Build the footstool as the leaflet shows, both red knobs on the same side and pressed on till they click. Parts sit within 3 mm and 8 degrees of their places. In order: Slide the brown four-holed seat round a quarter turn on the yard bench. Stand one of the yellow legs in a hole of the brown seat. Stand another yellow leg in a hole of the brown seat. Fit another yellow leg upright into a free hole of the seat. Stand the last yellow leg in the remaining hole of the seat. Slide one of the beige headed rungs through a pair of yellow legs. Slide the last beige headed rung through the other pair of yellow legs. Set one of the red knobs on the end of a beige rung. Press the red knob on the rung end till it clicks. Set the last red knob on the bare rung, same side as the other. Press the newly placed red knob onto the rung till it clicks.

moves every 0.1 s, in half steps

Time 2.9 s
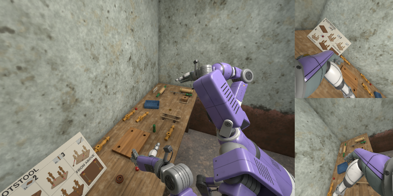C531 R553599479414545525541529586096t515488623i521606624m504606625r487607622e654590458 L493629351501535594596473509096t515512623i521394624m504394625r487393622e536665265

hold
R500496500 L500496500
R502488499e501490502 L500486500e506480492
R502476499e501478504 L502474499e512462487
R503464500e503466503 L502464499e514452485
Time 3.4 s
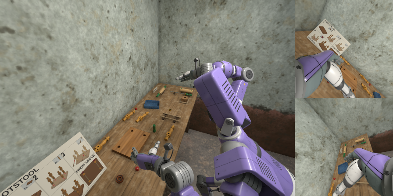C531 R554595479414545525541529587096t515488623i521606624m504606625r487607622e654588458 L493625350501535594596474509096t515512623i521394624m504394625r487393622e536661263

R503454500e502460499 L502456499e511446488
R500446500e500456497 L500446500501500502500e505438490
R500450500501500502500e500456497 L500448500e505444493
R500456500e502458499 L500456500e505450496
R500460500e502458499 L500460500e505454496
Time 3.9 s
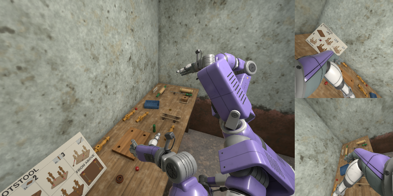C531 R554582479414544526541529587096t515488623i521606624m504606625r487607622e655577458 L493612350500534594596474509096t515512623i521394624m504394625r487393622e538647261

R500460500e502458499 L500460500e504456499
R500458500e502456499 L500458500e504454499
R502456499e502456499 L500456500e503452497
R500458500e502456499 L500458500e504454499
R500458500e502456499 L500458500e504456499
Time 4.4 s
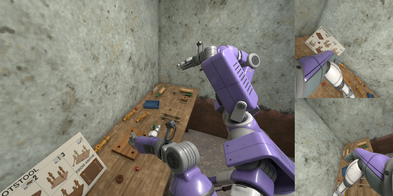C531 R554571479414544525541529587096t515488623i521606624m504606625r487607622e655565457 L493601350500534594596474509096t515512623i521394624m504394625r487393622e539635260

R500456500e503454497 L500456500e504454499
R500454500e502454496 L500454500e503452500
R500456500e502454496 L500456500e503454500
R500460500e503454497 L500460500e504456499
R500460500e503454497 L500460500e507458499
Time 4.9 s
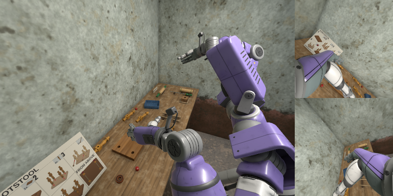C531 R554560479414544525541529587096t515488623i521606624m504606625r487607622e655553456 L493589350500534594596474509096t515512623i521394624m504394625r487393622e540623260

R500460500e503452497 L500460500e507456499
R500460500e503450497 L500462500e507456499
R498468501e503450500 L500468500e511458498
R497480503499500498500e501456502 L498480501499500498500e513466497
R496494501e497474503 L496494501e509482498
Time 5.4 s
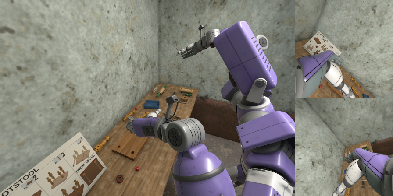C531 R554552479414545525541529587096t515488623i521606624m504606625r487607622e656540456 L493581351501534594596474509096t515512623i521394624m504394625r487393622e543612260

R496502501
L500502500
hold
hold
hold
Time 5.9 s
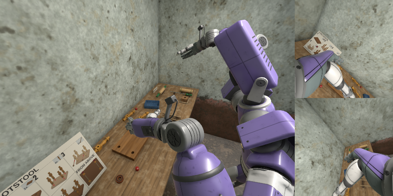C531 R553552479414545525541529587096t515488623i521606624m504606625r487607622e655539457 L493582351501534594596474509096t515512623i521394624m504394625r487393622e543612260

E512512
E538537
E566564
E583580
E575572
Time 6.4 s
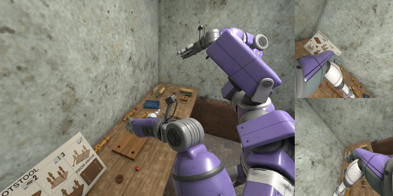C531 R553552479414545525541529587096t515488623i521606624m504606625r487607622e655539456 L493582351501535594596474509096t515512623i521394624m504394625r487393622e543612260

E550548
hold
hold
hold
hold
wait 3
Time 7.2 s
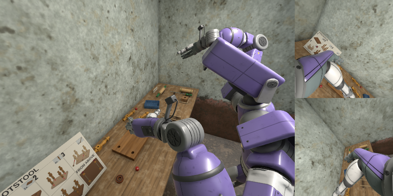C531 R553552479414545525541529587096t515488623i521606624m504606625r487607622e655539456 L493582351501534594596474509096t515512623i521394624m504394625r487393622e543611260

Ri499500500m500490500r500497501
Ri497500500m500466493r500476499
Ri495500500m501446471r501442481
Ri495500500m502453457r502442455
Rm501476463r503465451
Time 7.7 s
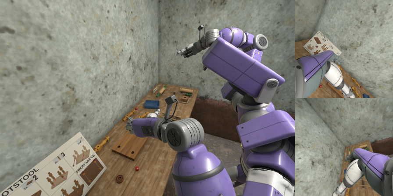C531 R553552479414545525541529587073t515488623i516605624m505547589r489543589e655539456 L493582351501534594596474509096t515512623i521394624m504394625r487393622e543611260

hold
Rm501498493
Rm501500495r500500495
Rr500501496
Rm500500498
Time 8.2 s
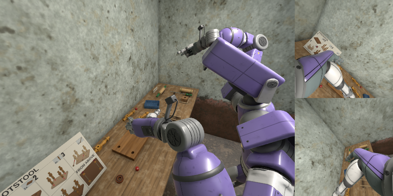C531 R553552479414545525541529587072t515488623i515605624m507544574r490540567e655539456 L493582351501534594596474509096t515512623i521394624m504394625r487393622e543611260

Lr500502500
Li501500500m501500500r500520501
Li502500500m502500500r501551487
Li502500500r502561457
Lr502539448
Lr502513465
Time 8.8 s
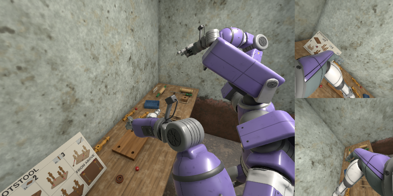C531 R553552479414545525541529587072t515488623i515605624m506544574r490540566e655539456 L493582351501534594596474509096t515512623i523395624m506394625r489459582e543611260

Lr501501485
hold
Lr500499497
hold
R497502499498500501500
R492510496492496503500
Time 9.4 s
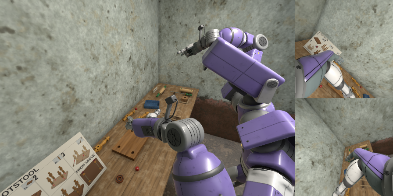C531 R553552479414545525541530586072t515488623i515605624m506544574r490540566e655539456 L493582351501534594596474509096t515512623i523394624m506394625r490460566e543611260

R481524494482492508500
R470540491468490513500e494522525
R457552485453486518500e490530533
R449558475443484524500e490542544
R442562467428482531500e487558553
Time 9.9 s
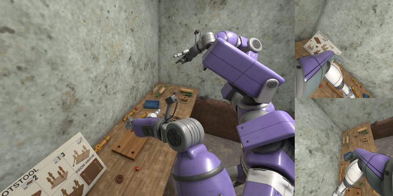C531 R544562475407537502526561575072t515488623i515605624m506544574r490540566e653546464 L493582351501534594596474509096t515512623i523394624m506394625r490460566e543612260

R440560459417484535500e483568556
R436554454401488538500e480582560
R438542456391492540500e478594558
R440532466380498539500e476606555
R443522482371504538500e472616548
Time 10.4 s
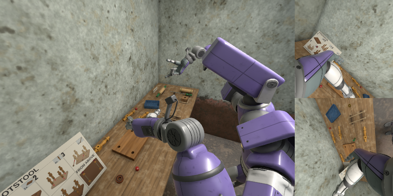C531 R528573463402491481492600497072t515488623i515605624m506544574r490540566e648567479 L493582351500534594596474509096t515512623i523394624m506394625r490460566e543612260

R448520503364512536500e475624538
R453524529359520532500e476630529
R459540552354524525500e475636515
R461568572350530520500
R468596585352536513500
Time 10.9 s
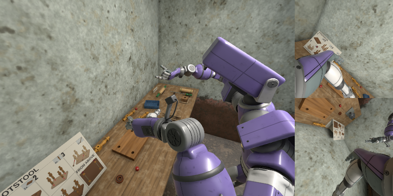C531 R516582475410470532460523411072t515488623i515605624m506544574r490540566e642601485 L493582351500534594596474509096t515512623i523394624m506394625r490460566e543611260

R475628582358538506500
R485658573363540501500
R493682553369540494500
R502690529380538488500
R510686505392538486500
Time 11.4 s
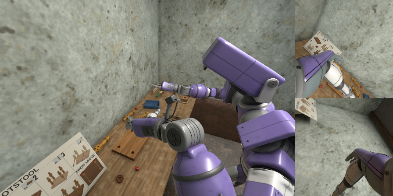C531 R513625492430536561434435463072t515488623i515605624m506544574r490540566e637632475 L493582351500535594596474509096t515512623i523394624m506394625r490460566e543611260

R516678484402536485500
R519658470416530482500e495564453
R520638459428526482500e495548461
R519610457444522485500e497536467
R515580463458516489500e497528472
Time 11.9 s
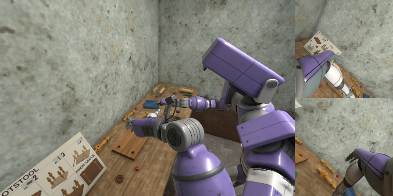C531 R519667483452581533424442531072t515488623i515605624m506544574r490540566e636649463 L493582351501535594596474509096t515512623i523394624m506394625r490460566e543611260

R512552473471510491500
R506526485485504494500
R502508495
hold
R500500500500500500500
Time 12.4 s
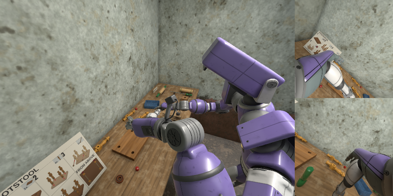C531 R521674479456587524424450542072t515488623i515605624m506544574r490540566e636651460 L493582351501534594596474509096t515512623i523394624m506394625r490460566e543612260

hold
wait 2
B503499499
B512497496
B525493493
B538489489
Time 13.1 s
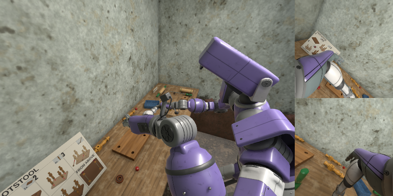C531 R517673484456587524425450542072t515488623i515605624m506544574r490540566e633651463 L488582356502534594596474508096t515512623i523394624m506394625r490460566e538611263

B548486486
B555484484
B560483482
B563482481
B563481481
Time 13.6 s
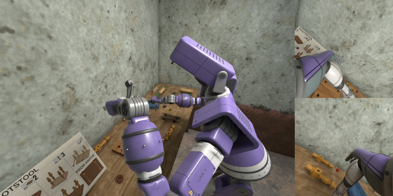C531 R499674509458587527427450547072t515488623i515605624m506544574r490540566e615651480 L462582383508534594596474502096t515512623i523394624m506394625r490460566e508612286

B559482482
B555484484
R502498499 B547487486
B537490489
B524493492
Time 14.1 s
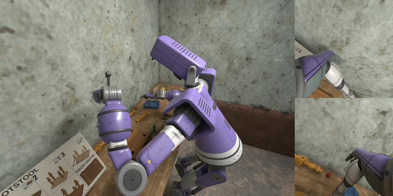C531 R486674531460587529430451551072t515488623i515605624m506544574r490540566e599651497 L441582408513535593596473497096t515512623i523394624m506394625r490460566e482612309

B511496497
hold
hold
hold
hold
